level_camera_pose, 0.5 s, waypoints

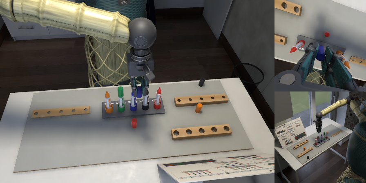R 21 586 521, 1 100 -1, -99 1 -11, 19. Camera 781, 2 76 65, 100 -2 0
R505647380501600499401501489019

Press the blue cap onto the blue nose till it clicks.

R500645390500600500401500489000
